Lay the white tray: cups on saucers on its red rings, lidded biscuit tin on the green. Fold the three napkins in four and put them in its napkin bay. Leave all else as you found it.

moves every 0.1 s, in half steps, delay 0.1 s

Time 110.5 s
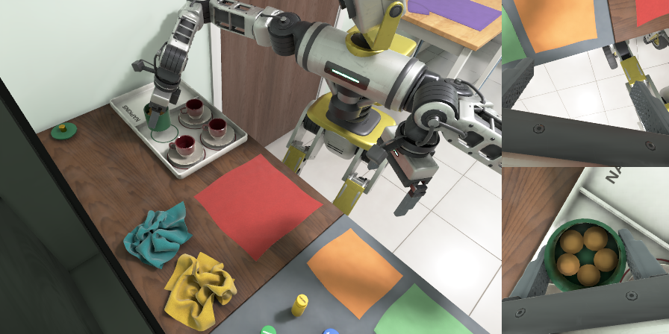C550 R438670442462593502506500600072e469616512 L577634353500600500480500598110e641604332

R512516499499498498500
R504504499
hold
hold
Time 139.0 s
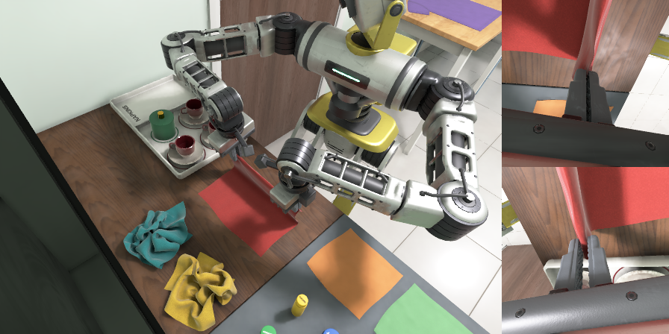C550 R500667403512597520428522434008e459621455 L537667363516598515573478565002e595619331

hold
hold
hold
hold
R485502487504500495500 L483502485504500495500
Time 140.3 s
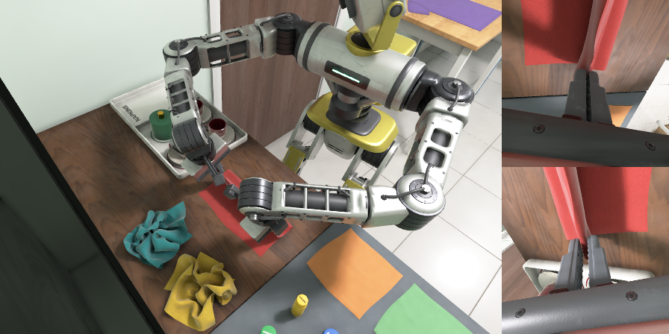C550 R487673392524592531432538438008e462622447 L524674351529592526568461562002e581622337

R487532487503500498500 L486532488503500498500
R491530492503500498500 L490530493502500499500
R494528495 L494528495502500499500
R495524496 L498526497
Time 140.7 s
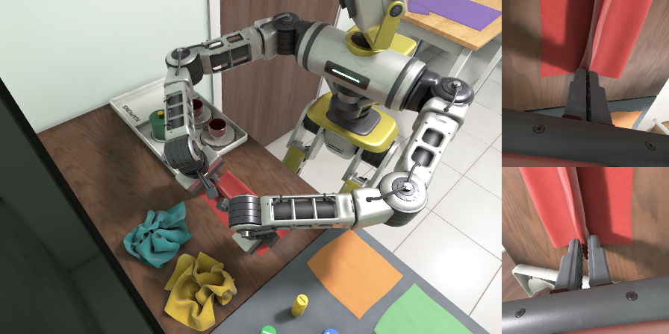C550 R485680389526590534433542439008e464625443 L521680349531591528568458561002e576625341

R499522498 L498522497
R500514500 L499512498
hold
hold
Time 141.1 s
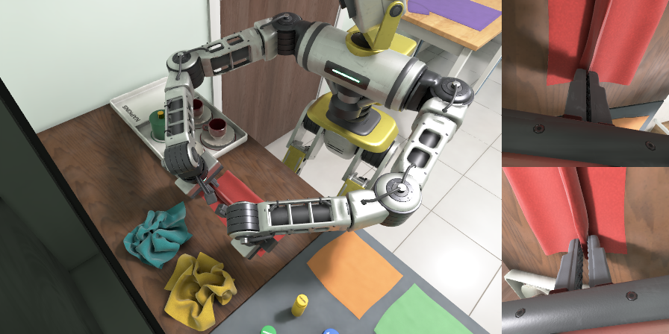C550 R484684389526591533433542439008e465627442 L521684349531591528567458561002e575627342

R499496498500500500509 L499496498500500500516
R498494497500500500527 L497494500500500500534
R498492497 L497492500
R499494498 L496494498
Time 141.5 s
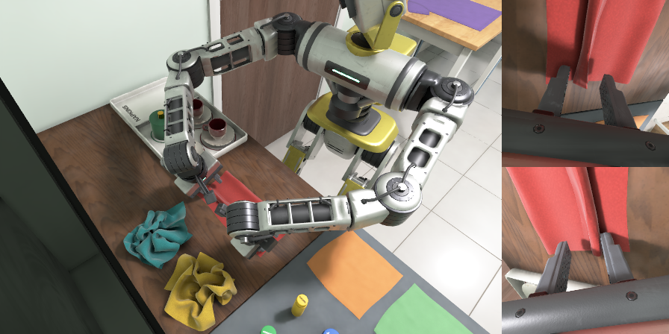C550 R484683389526591533433542439035e465627442 L521683349531591528568458561036e575627342

R499496498
L500498500
hold
hold
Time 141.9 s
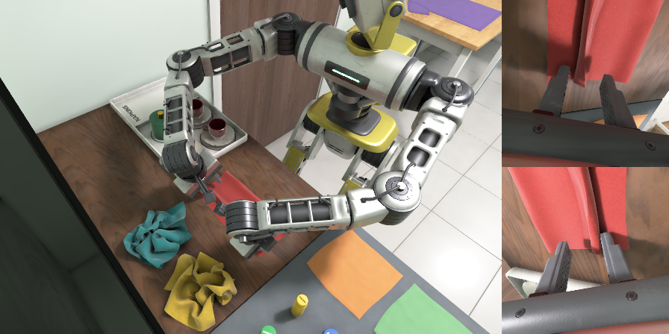C550 R484682388526591533433542439035e465626442 L520683348531591528568458561036e574626342

R500504500490500510500 L500502500490500510500e522488483
R503506500480500523500 L500506500479500521500
R504504502476502528500 L501506502475500527500
R503504500476502528500 L501506502476500528500
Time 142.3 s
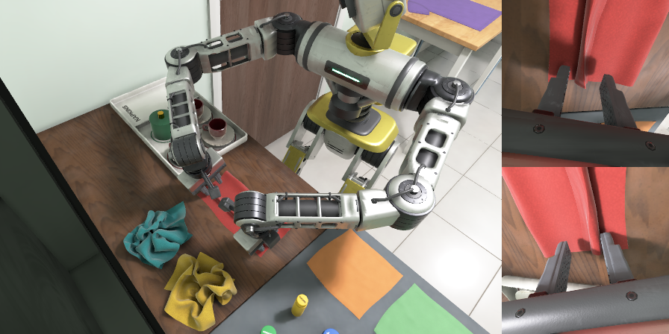C550 R484683389516596524429528435035e463626445 L520683348522596518571472564036e579625339

R502506499475500527500e489486529 L501506502476500528500
R502504499475500527500 L500504503476500528500
R501502502476500528500 L500504503476500528500
R502502499478500524500 L498502501478500524500
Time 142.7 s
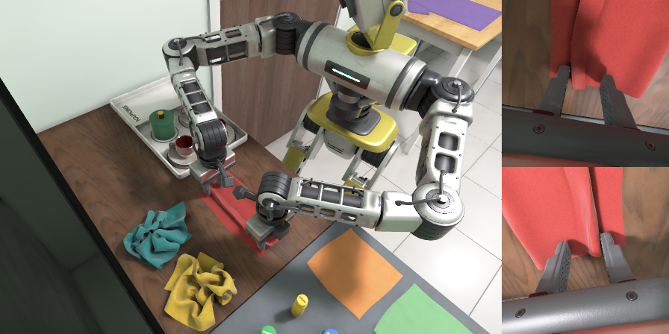C550 R485684388495600505426500433035e461623452 L520684349500600500574500567036e589624333

R494502492487500515500 L494500495487500515500
R485502487 L485500487
R481502485500500500500 L482502483
R482500483 L481502485
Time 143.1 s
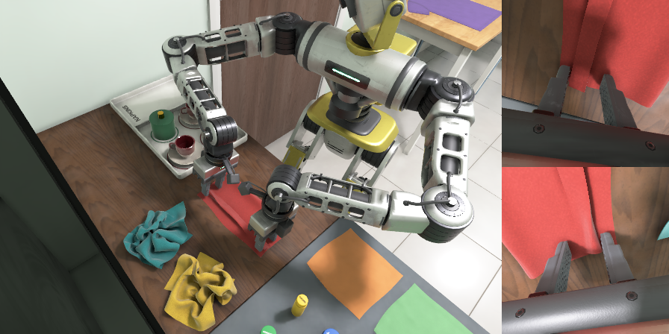C550 R483684386486599497426487434035e460623454 L518685347491599491574513566036e593624332

R482500483 L481500485
R482500483 L482500483
R482500483 L482500483
R479500483 L481500482
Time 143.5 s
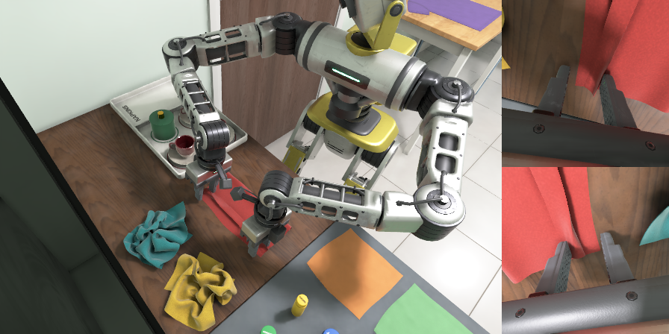C550 R479685383486599497426488434035e461623452 L514685343491599492574512566036e590624333

R479500483 L481500485
R482500483 L481500485
R482500483 L482500483
R482498483 L482498483
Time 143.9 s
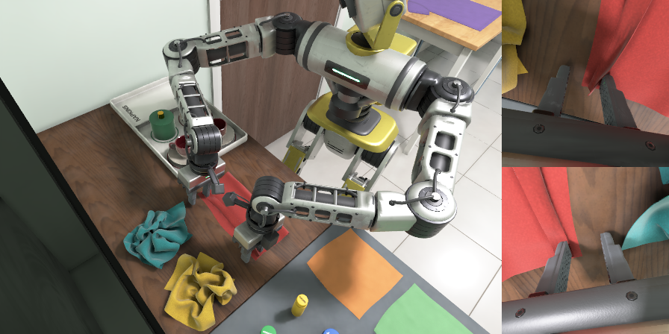C550 R475685379486599497426488433035e461623450 L510685340491599492574512566036e587624335

R481482485 L482482483
R483466485 L483466485
R491472492 L490474493
hold
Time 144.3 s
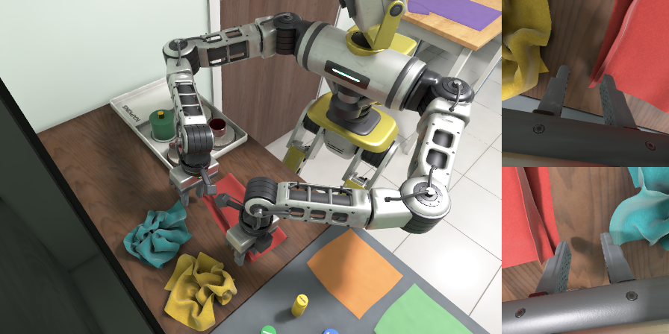C550 R471680376486599497426488434035e462622448 L507680336491599492574512566036e584622336

L500500500
hold
hold
hold
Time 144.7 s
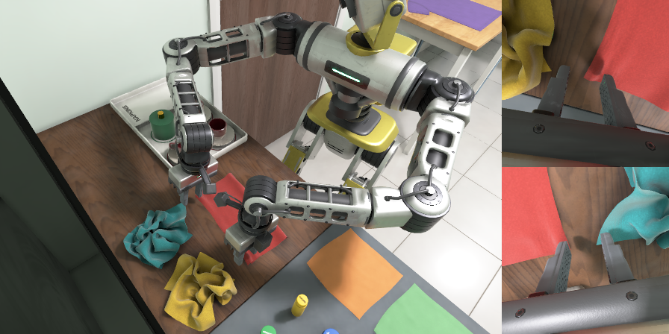C550 R471680376486599497426488434035e462621448 L507680337491599492574512566036e583622336

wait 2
R511494494500516497500 L513478490504496499500e510484493
R523488487500530493500 L528456481507492500500e525470483
R529484485498536491500e507494480 L539448478507490500500e535476480
R527486487500536493500 L541454481509492498500e539486482
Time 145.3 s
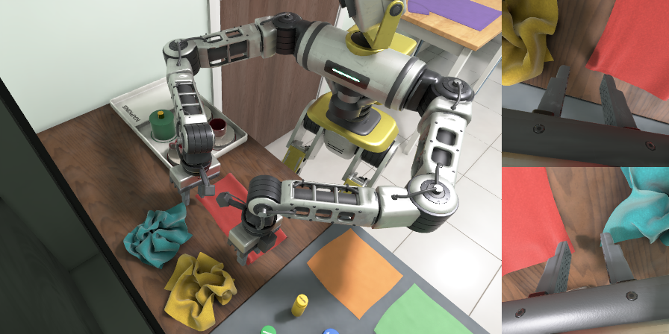C550 R473678375488599498419490442035e462621446 L509675334491599494572510569036e586619334

R527486487498536494500 L545458483509492498500e542486483
R529486485498536494500 L552464483509492498500e547484482
R527484487500536493500 L555466483507490500500
R527484487498536491500 L556470485506490498500
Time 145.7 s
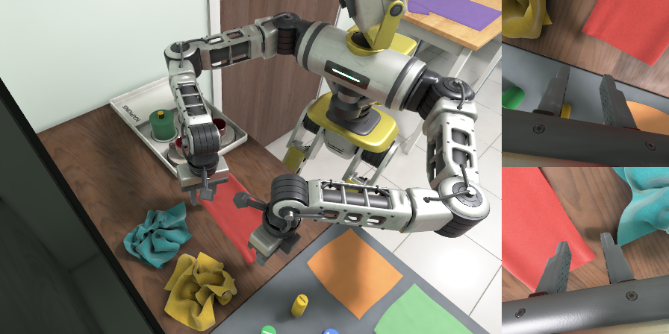C550 R480675372493600499406494467035e464620442 L520666331492600500567505574036e596615330

R529486485498536491500 L556472487508492497500
R529488485500536493500 L556476487509492498500
R534490479499536496500 L543484490506492501500
R541494474499536498500 L528490494503494500500
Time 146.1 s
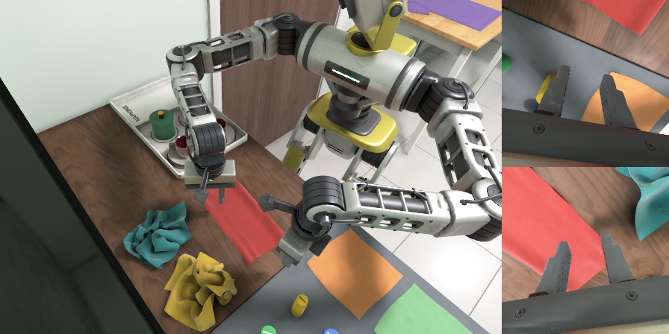C550 R486672369499600500400499494035e466621438 L532660328493600505562501578036e607614328

R544498472500536500500 L522492496501496502500
R544500469500536500497e524496462 L525492493501494502500
R544500469500536500500e525494461 L528490494502492503500
R543502470500536500500 L528490494502492503500
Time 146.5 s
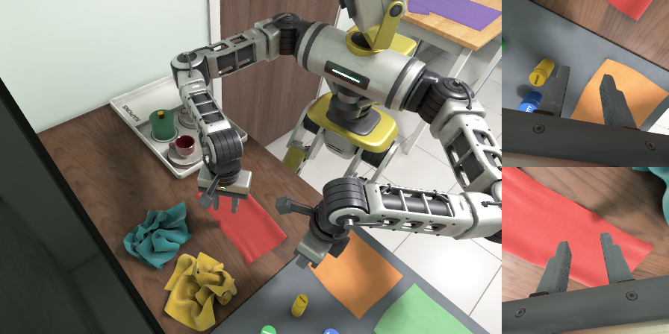C550 R495671363500600500402500521032e470621430 L538657326491599506558500581036e614613327

R544504472500536500500 L531490494502494503500
R545506470500536500500 L532486493502492503500
R544510472500536500500 L532488493502492503500
R541514471500536500497 L530490493502492503500
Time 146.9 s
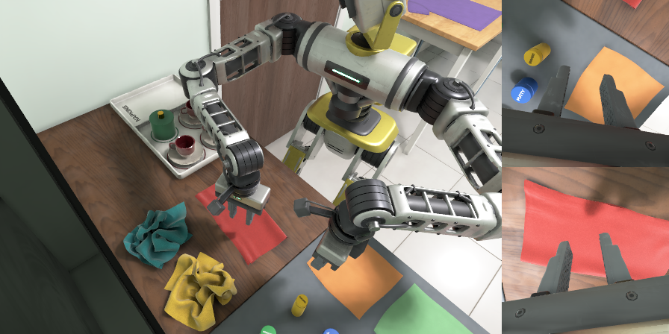C550 R505672356500600500412500547032e476621422 L545655325488599507553500585036e622613327

R541518471500536500500 L528490494502494503500
R541522474500536500500 L526490495501494502500
R536530478497536500500 L524490495501494502500
R531532481497534500500 L519492495501496502500
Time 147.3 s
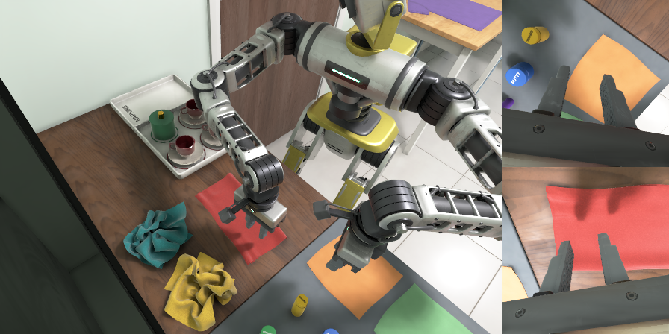C550 R514676350500600501428499570029e484623415 L551653324486599508549500587036e629613328

R520520490500520500500 L510496497
hold
hold
hold
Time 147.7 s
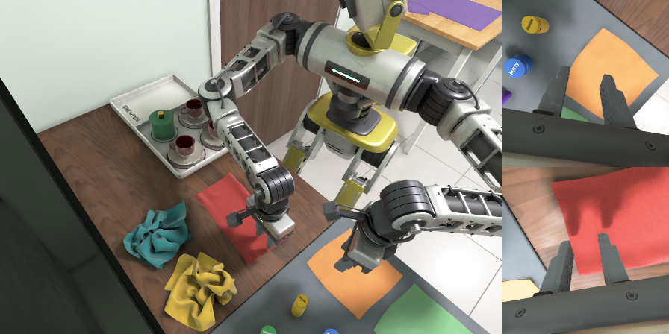C550 R519680348500600500440500580029e488626413 L554652323485599508547500588036e632613328

R500510500
R499518498
R500522500
R500520500
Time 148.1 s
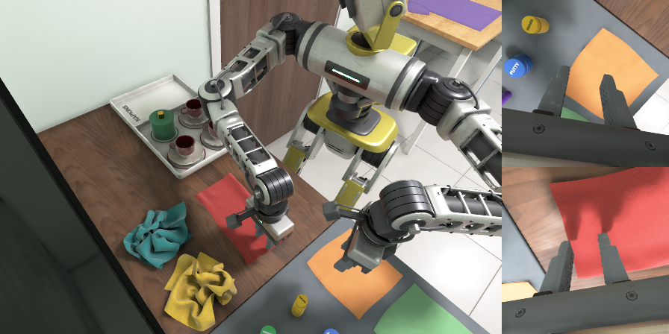C550 R518682348500600500440500580029e488627413 L554652323485599508547500588036e632613328

R500516500e500500500
R500510500
R500506500
R500508500
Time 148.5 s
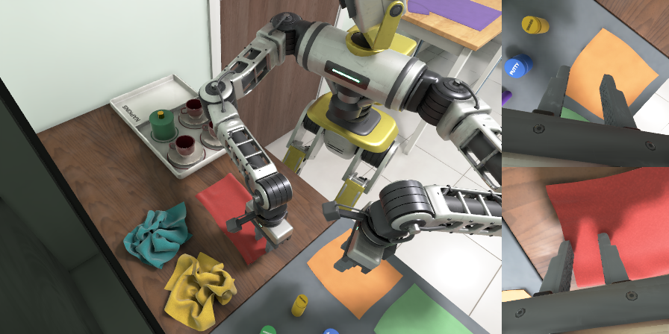C550 R518686348500600500440500580029e488628413 L554652323485599508547500588036e632613328

hold
R500504500500500500497
hold
hold
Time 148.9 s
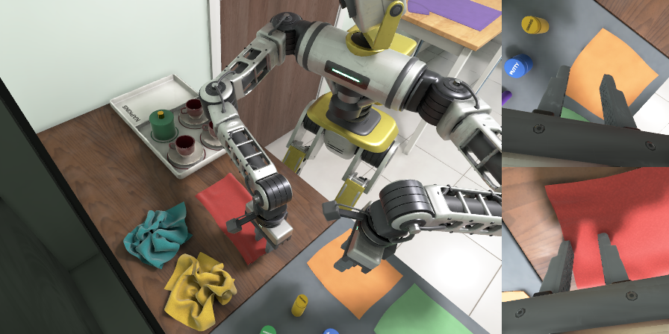C550 R519686348500600500440500580026e488628413 L554652323485599508547500588036e632613328

hold
hold
R498504501500500500493
hold
hold
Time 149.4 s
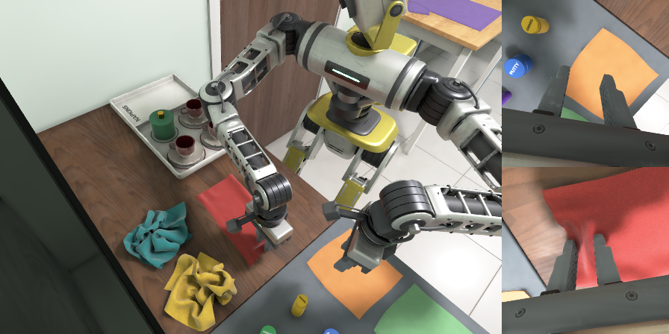C550 R519686347500600499440501580020e488628413 L554652323485599508547500588036e632613328

hold
R498504501501500502493
hold
hold
hold
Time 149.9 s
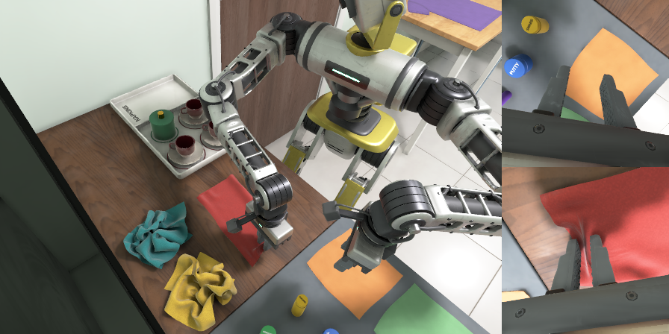C550 R519686347500600499440500580013e488628413 L554652323485599508547500588036e632613328

R498504501502500499495
hold
hold
hold
R498504501500500500495
